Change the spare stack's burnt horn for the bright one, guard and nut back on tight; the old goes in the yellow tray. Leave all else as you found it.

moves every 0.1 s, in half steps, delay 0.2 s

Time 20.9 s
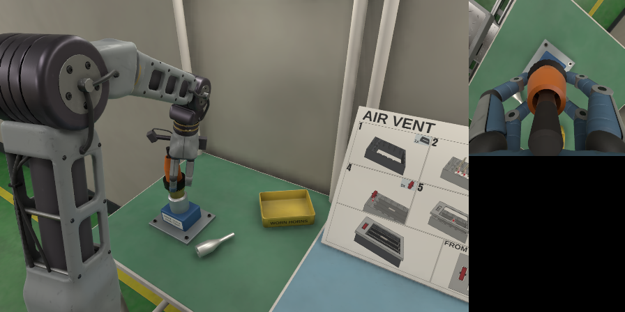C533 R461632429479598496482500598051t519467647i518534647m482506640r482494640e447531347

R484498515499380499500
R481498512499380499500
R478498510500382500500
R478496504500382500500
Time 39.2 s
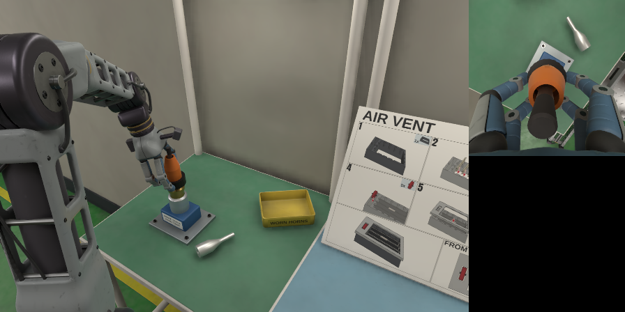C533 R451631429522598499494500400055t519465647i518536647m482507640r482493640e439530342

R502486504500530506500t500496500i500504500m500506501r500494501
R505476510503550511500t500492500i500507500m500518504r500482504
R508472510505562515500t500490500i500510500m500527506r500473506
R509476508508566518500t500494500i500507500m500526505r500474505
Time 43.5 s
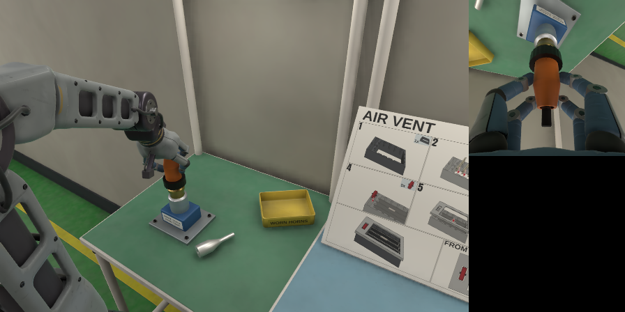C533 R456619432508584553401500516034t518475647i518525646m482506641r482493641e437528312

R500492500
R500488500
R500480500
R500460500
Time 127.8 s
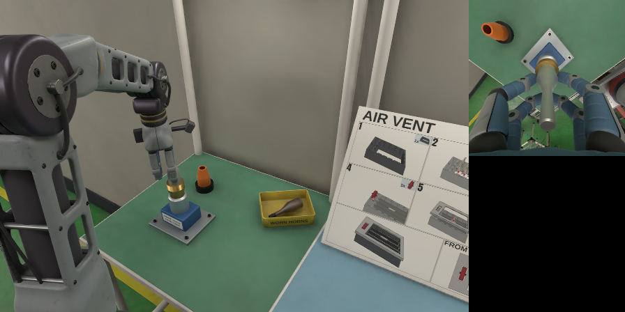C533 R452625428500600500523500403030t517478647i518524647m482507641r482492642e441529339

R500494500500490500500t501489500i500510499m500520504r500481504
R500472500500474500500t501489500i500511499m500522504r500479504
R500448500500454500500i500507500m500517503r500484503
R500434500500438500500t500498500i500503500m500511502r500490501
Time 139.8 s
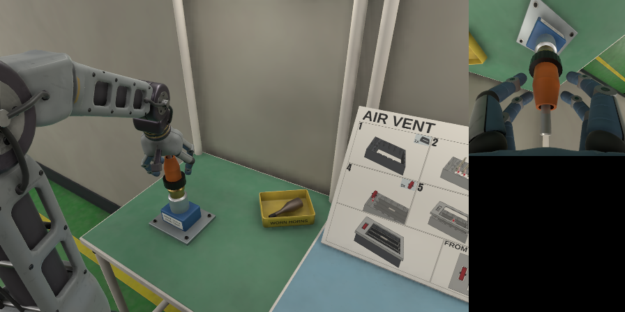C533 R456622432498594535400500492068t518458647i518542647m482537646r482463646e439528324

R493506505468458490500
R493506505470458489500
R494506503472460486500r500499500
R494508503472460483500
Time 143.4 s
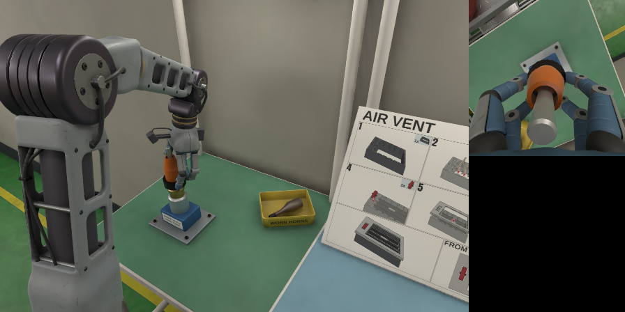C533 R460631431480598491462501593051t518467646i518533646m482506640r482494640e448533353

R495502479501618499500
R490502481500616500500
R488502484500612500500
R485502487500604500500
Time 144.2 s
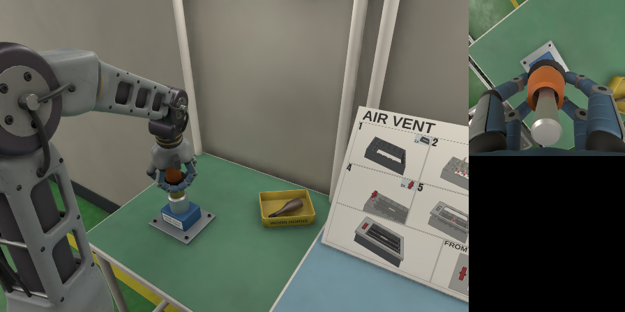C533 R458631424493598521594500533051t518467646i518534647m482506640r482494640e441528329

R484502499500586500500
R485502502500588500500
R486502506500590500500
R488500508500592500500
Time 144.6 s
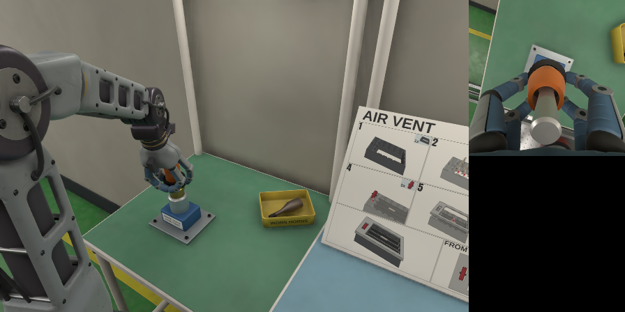C533 R455631424506598521595500470051t519467646i518534647m482506640r482494640e439528326

R489500512500594500500
R491500513500598500500
R493500510500580500500
R497500506500540500500
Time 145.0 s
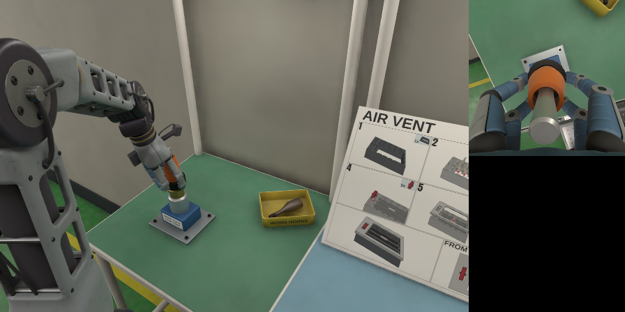C533 R452631426518598512556500417051t518467647i518534647m482506640r482494640e439528331

hold
R501500499500502500500
hold
hold
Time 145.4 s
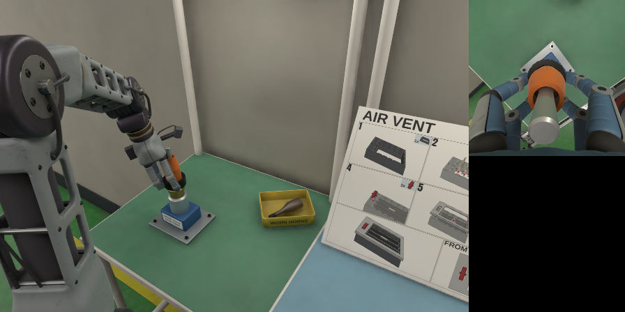C533 R452631427521598507531500405051t518467647i518534647m482506640r482494640e439529336

R500500497500498500500t500514497i501481496m500497499r500503499
R500500497500494500500t501500500i500499500m500499500r500501500
R501500499500494500500t500499500i500501500m500501500r500499500
R501500499500494500500
R501500499500494500500t499500500i500501500m500501500r500499500
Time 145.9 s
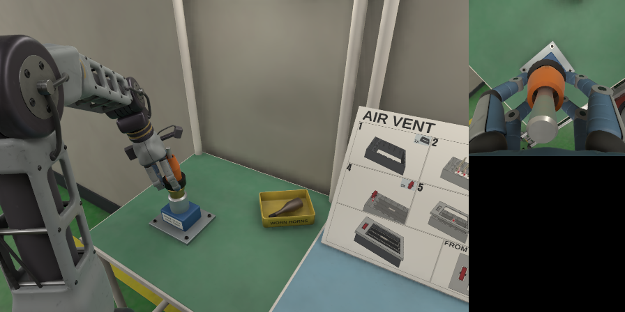C533 R452631427521598508533500406053t519466647i518534647m482506640r482493640e439529336

R501500499500488500500i500501500m500501500r500499500
R504500493500456500500t500496500i500505500m500505501r500495501
R506500487499420501500t500492499i500507500m500517504r500483504
R509500487499406501500t500487499i500510500m500526505r500474505
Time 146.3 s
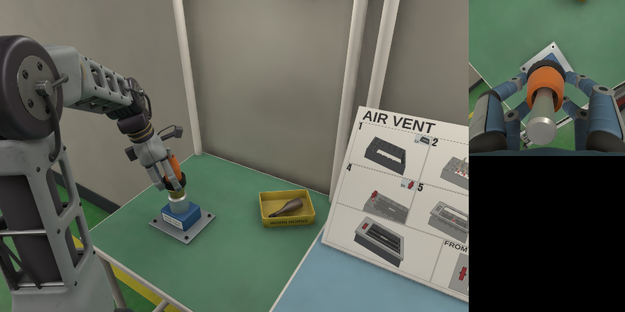C533 R452631427520598509542500409057t518464647i518536647m482508640r482492640e439529333

R514502491500408500500t500493500i500507500m500527505r500473505
R515500492500410500500t500499500i500503499m500519502r500481502
R514500494500412500500t500503500i500499500m500511501r500489501
R514500496500412500500t500504500i500498500
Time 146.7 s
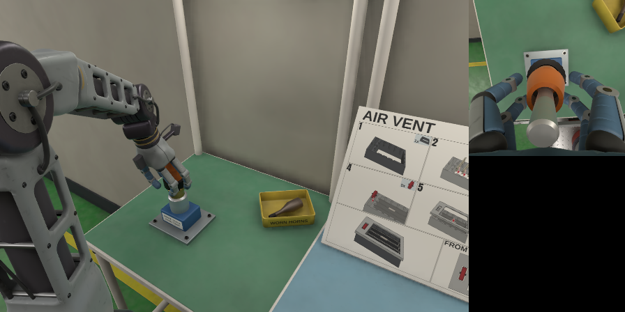C533 R454631425509598519589500454077t518453646i518545647m482534646r482466646e439528326

R516500501500412500500t500503500i500497500
R516500503500412500500t500503500
R514500505500408500500m500501500
R515500508499404499500
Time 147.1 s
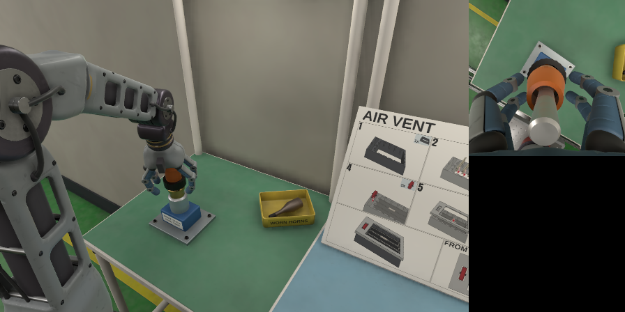C533 R457631424496598521599501517070t518457646i518543647m482541646r482459647e440528327

R513500512499400499500
R512500514500392500500
R509500517500388500500
R507500519500384500500
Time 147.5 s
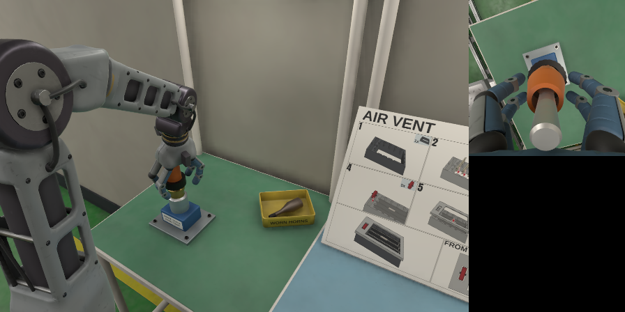C533 R459631426483598513563501578068t518458646i518542646m482541646r482459647e444529337

R503500521500382500500
R500500521500382500500
R494500522499382499500
R490500518499382499500
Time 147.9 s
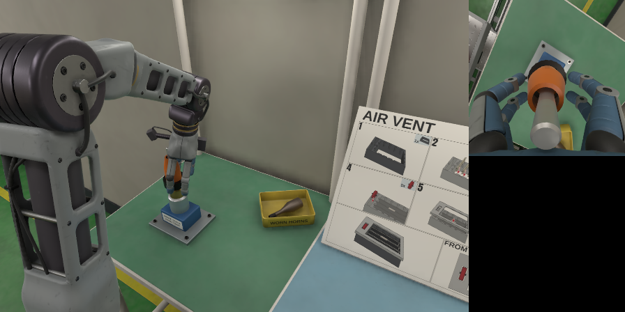C533 R461631429478598498493500600068t518458646i518542646m482541646r482459647e447531346

R484500515500384500500
R484500512499384501500
R482500508500382500500
R480500504500382500500
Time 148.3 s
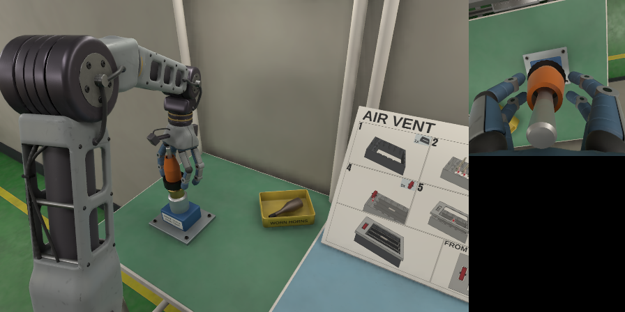C533 R459631432488598483420500559068t518458646i518542646m482541646r482459647e447534356

R477498498500384500500
R480500495499384499500
R482500490500382500500
R485500487500382500500
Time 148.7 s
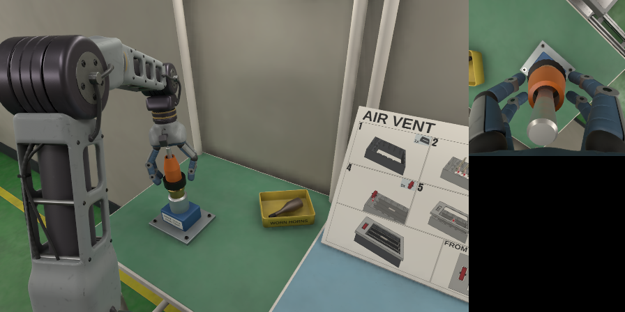C533 R454631433507598480406500467068t518458646i518542646m482541646r482459647e441534356

R488500481500384500500
R490500481500384500500
R495500485500410500500
R498500493499454499500
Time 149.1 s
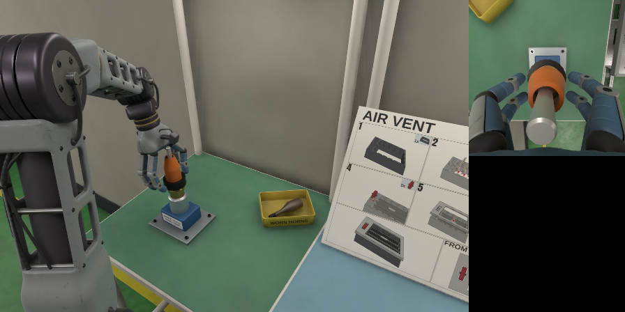C533 R452631431520598491455501411068t518458646i518542646m482541646r482459647e439531349

hold
R500500500
hold
R500500500500502500500t500504500i500496500m500496500r500504500
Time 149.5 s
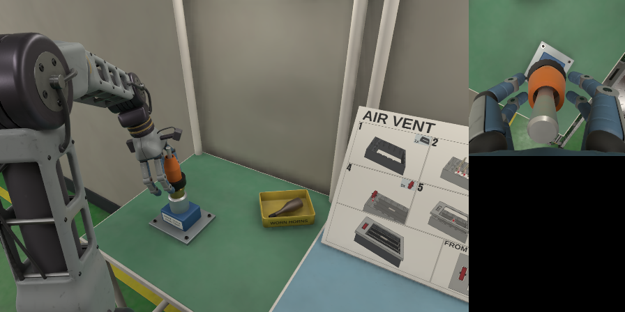C533 R451631429522598499495500400068t518458646i518542646m482541646r482459647e439530342

R500500500500504500500t500507500i500493500m500493500r500507500
R501500501500506500500t500510500i500490500m500490500r500510500
R500500503500508500500t500511500i500489500m500489500r500511500
R499500501500506500500t500499500i500488500m500488500r500512500
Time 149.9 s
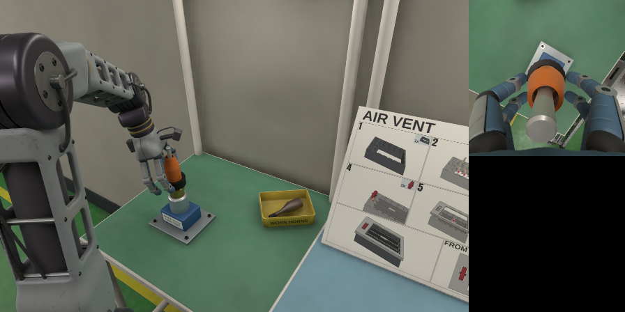C533 R451631429522598499493500400059t518463646i518538646m482537646r482463647e439530343

R499500501500506500500t500504499i500493499m500495499r500505499
R500500506501532501500t500513497i500481496m500486496r500514496
R505500515501574501500t500524494i500471490m500477491r500523491
R508500518500606500500t500524493i500468489m500477491r500523491
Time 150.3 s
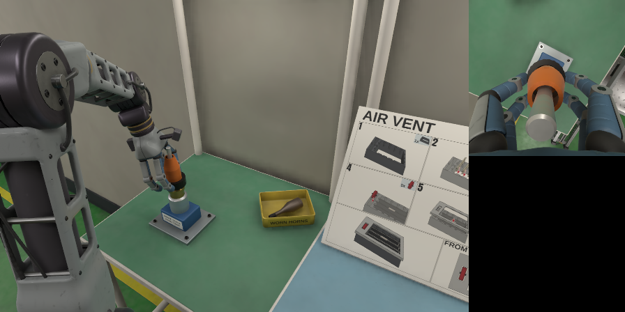C533 R451631429522598497487500401054t518465647i518534647m482526646r482474646e439530343

R511500518500616500500t500527492i500464487m500482492r500518492
R514500515500618500500m500492497r500508497
R518500510500618500500m500495499
R519500506500618500500
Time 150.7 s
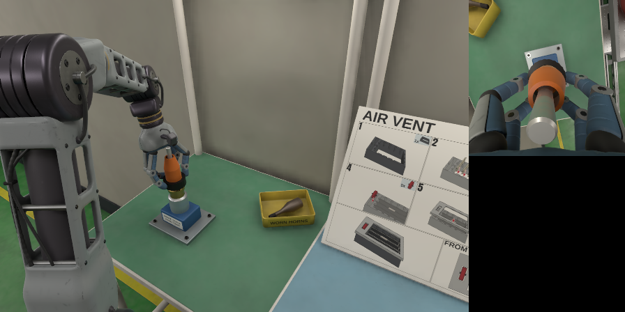C533 R453631432514598483422500438051t518467646i518534647m482506639r482494639e440533353

R520500502501618499500
R518500498501618499500
R519500493501616501500
R518500489501616501500
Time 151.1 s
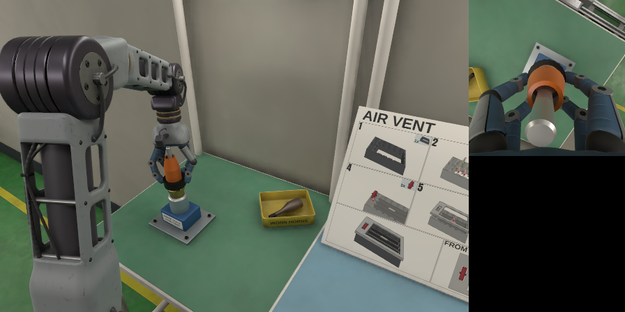C533 R457631433497598479402501520051t518467646i518533647m482506640r482494639e444535359

R513500485500618500500
R509500484500618500500
R505502480500618500500
R500502479501618499500
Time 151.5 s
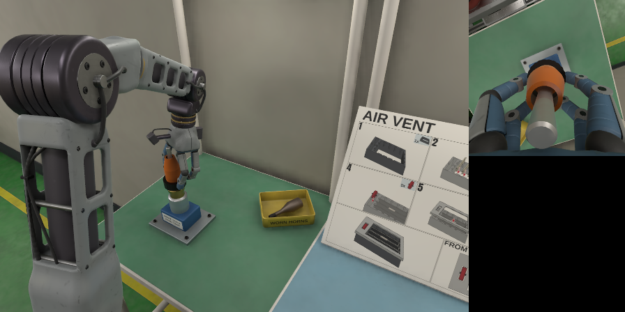C533 R460631431481598489451501587051t518467646i518533647m482506640r482494639e448533354

R497502479501618499500
R492502479501616501500
R489502482501614501500
R486502485501610499500
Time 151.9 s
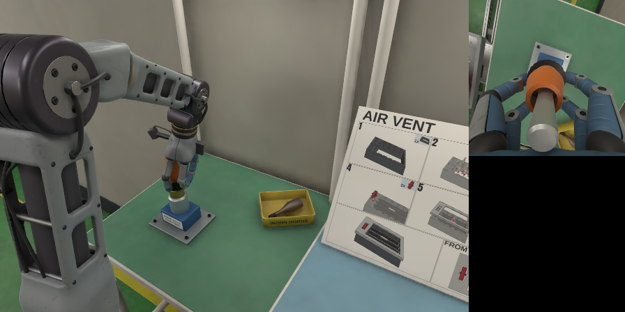C533 R460631427480598507535501594051t518467646i518533647m482506640r482494639e446530342

R484502488501602499500
R483502492500596500500
R483502495500592500500
R484502497500588500500
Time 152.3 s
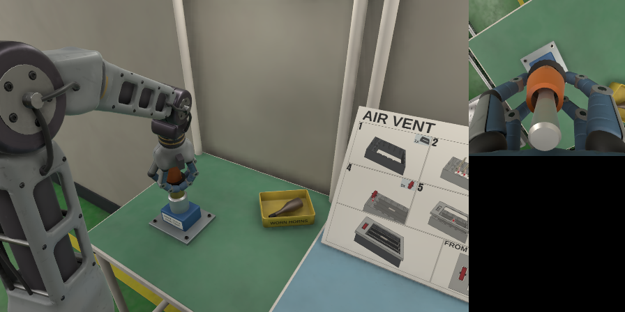C533 R458631425490598520591501541051t518467646i518534647m482506640r482494639e441528330

R484502499501586499500
R485502502499586499500
R485502505500588500500
R485502508500590500500
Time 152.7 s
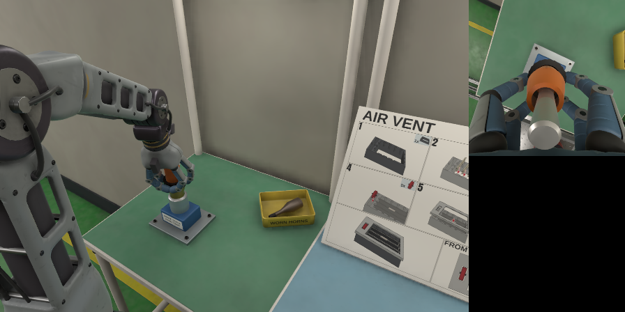C533 R455631424504598522597501478051t518467646i518534647m482506640r482494639e440528326

R488502511500592500500
R489500512500596500500
R492500515500594500500
R495500509500560500500
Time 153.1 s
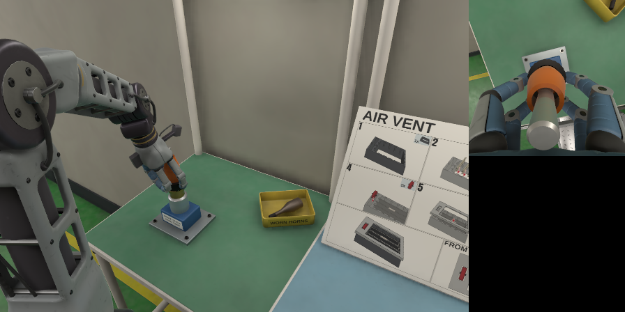C533 R452632426516598514563501422051t518467646i518534647m482506640r482494639e439528330

R497500503500524500500
hold
R500500500
Rt500520495i499472492r500504498
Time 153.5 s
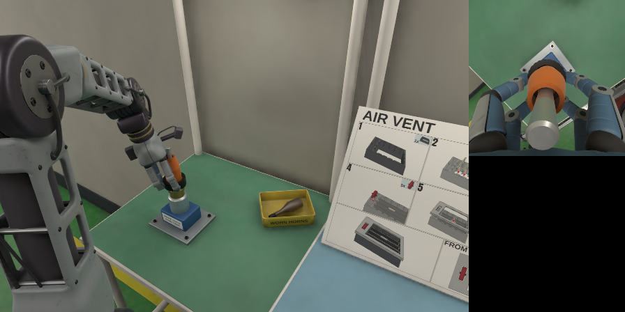C533 R451632427521598507531501405051t518467646i518534647m482506640r482494639e439529336

R500500500500496500500t500507499i500490499m500498500r500501500
R501500499500494500500t500499500i500500501m500501500r500499500
R500500497500494500500i500501500
R499502499500494500500t500499500m500501500
R500502500500494500500m500501500r500499500
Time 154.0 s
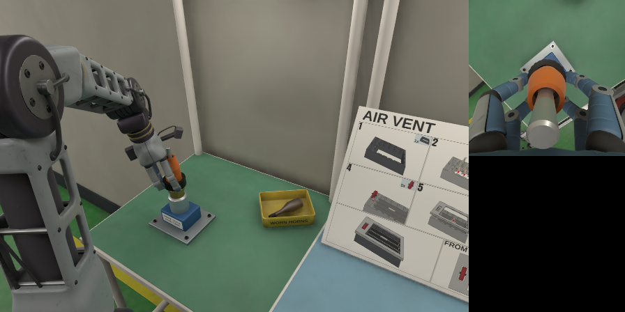C533 R452632427520598508534501406055t518465647i518536647m482507640r482493640e439529336

R501500499500488500500t500498500i500502500m500503500r500497500
R504500493500454500500t500493500i500506500m500512503r500488503
R508500488500420500500t500490499i500511499m500522505r500478505
R512500487500408500500t500492500i500509500m500527506r500473506
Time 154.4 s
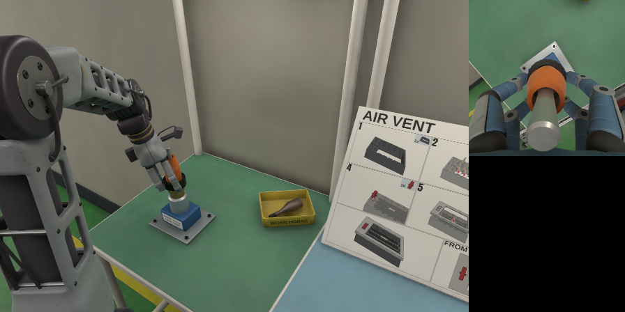C533 R452632427520598510542501409058t518464647i518537647m482509640r482491640e439529335

R514500488499408499500t500496500i500504500m500522504r500477504
R514500491499410499500t500500501m500514502
R514500494500412500500t500502500i500498500m500507500r500493500
R515500498500412500500t500503500i500497500m500504500r500497500
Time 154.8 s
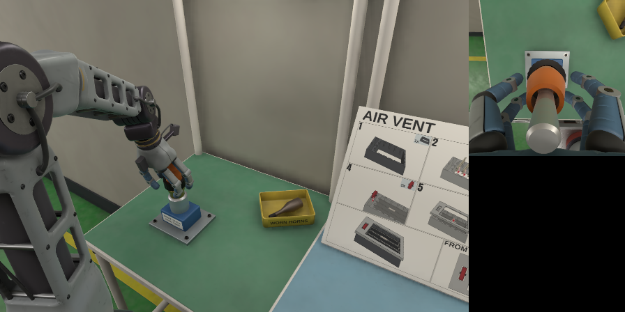C533 R454632424508598520592500462075t518455647i518546647m482538647r482462646e439528326

R516500501500412500500t500503500i500496500r500498500
R514500502499412499500
R514500505499410499500
R515500508499404501500
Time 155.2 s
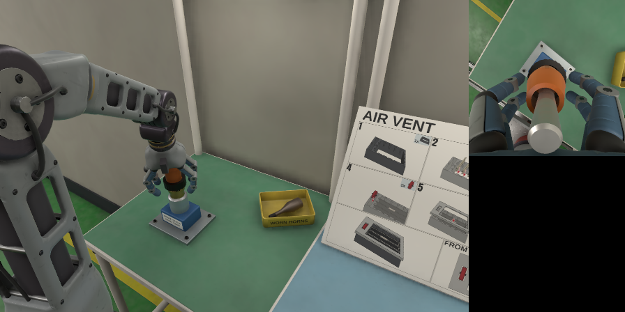C533 R457632424496598522599500517069t518458647i518543647m482541647r482459646e440528326

R513500512500398500500
R512500514500392500500
R511500518499388499500
R507500519499384499500
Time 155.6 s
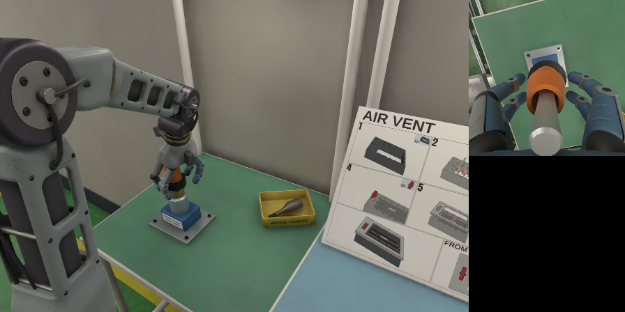C533 R459632426483598514563500578068t518458647i518542647m482541647r482459646e443529334

R503500521500382500500
R497500521500382500500
R493500520500382500500
R490500518500382500500
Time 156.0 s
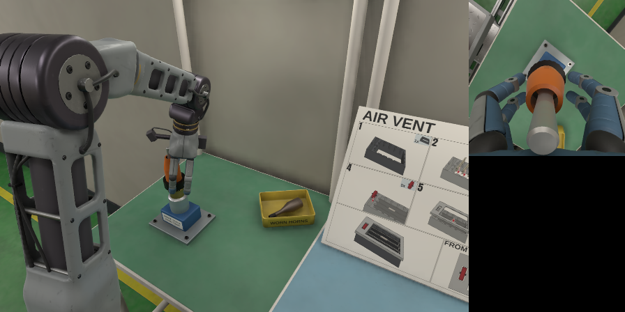C533 R460632430479598494472500596068t518458647i518542647m482541647r482459646e448532350

R487500515499384499500
R484500512499384499500
R481500510500382500500
R480500504499382501500
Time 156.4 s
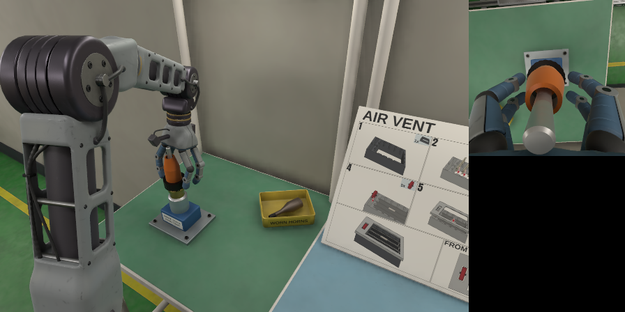C533 R458632433490598481414501551068t518458647i518542647m482541647r482459646e447534357

R480500498500384500500
R478500494500384500500
R482500490499382499500
R485500487499382499500
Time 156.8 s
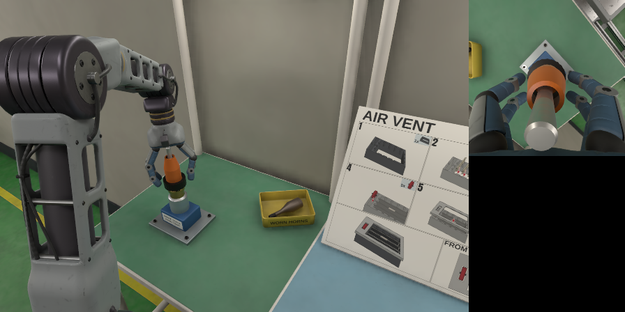C533 R454632433507598480406500467068t518458647i518542647m482541647r482459646e443534358

R488500484500384500500
R490500481500384500500
R495500485500408500500
R498500490500454500500
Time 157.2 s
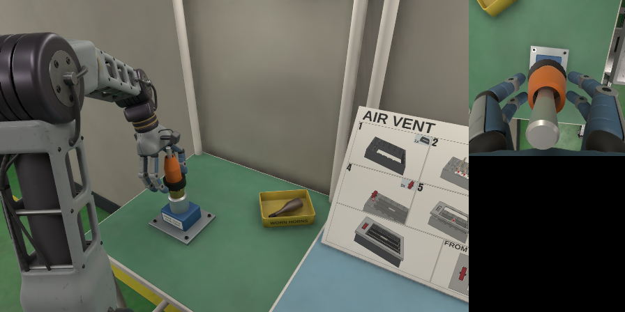C533 R451632430521598495475501403068t518458647i518542647m482541647r482459646e439531346

R500500497
hold
hold
R501500501500504500500t500504500i500497500m500497500r500504500
R501500501500506500500t500507500i500493500m500493500r500507500
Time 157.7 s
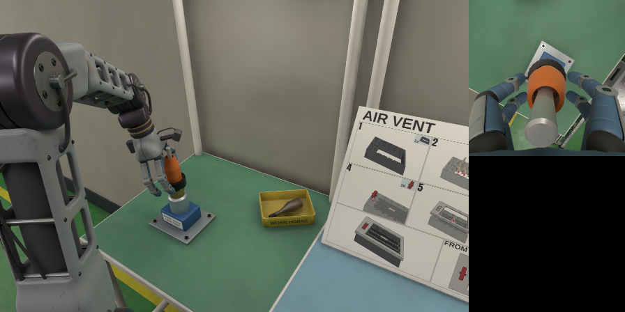C533 R451632429522598500495501400068t518458647i518542647m482541647r482459646e439530342

R500500500500506500500t500510500i500490500m500490500r500510500
R499500501500506500500t500511500i500488500m500488500r500511500
R499500501500506500500t500504500i500488500m500488500r500512500
R500500503500514500500t500505499i500492498m500495499r500505499
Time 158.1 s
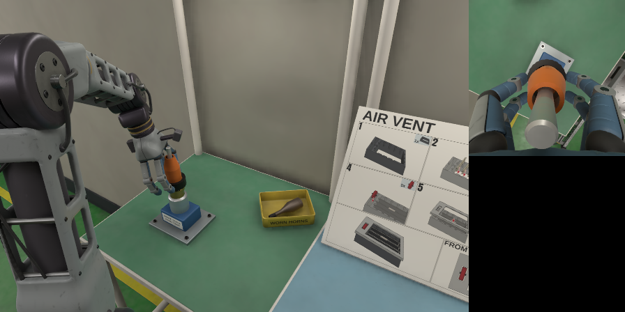C533 R451632429522598499492501400056t518464647i518536647m482536647r482465646e439530343

R503500508500552500500t500514496i500480495m500486496r500514496
R507502517500592500500t500523493i500469489m500477491r500522491
R511500518501614501500t500524493i500467489m500477491r500523491
R514500518501618501500t501527492i500463488m500482493r500518493
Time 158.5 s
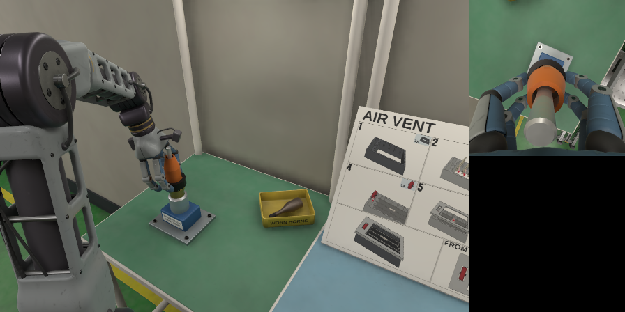C533 R451632430521598495474501403053t518466647i518534647m482525646r482475645e439531346

R516500512500618500500m500492498r500508498
R519500509500618500500
R519500503500618500500t500527492i500464487
R520500499500616500500
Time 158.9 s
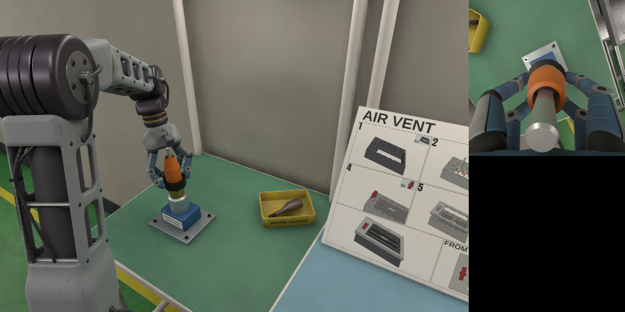C533 R454632433510598481410500456051t519467647i518534647m482506639r482494639e441534357

R518500495500616500500
R517500491500618500500
R515500486500618500500
R512500484501618499500
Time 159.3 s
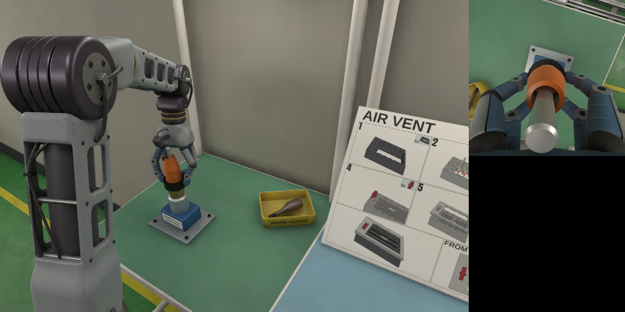C533 R458632433489598481413500549051t519467647i518533647m482506640r482494640e447534357

R506500481501618499500
R503500479503618500500
R497502479501618501500
R493502481500618500500
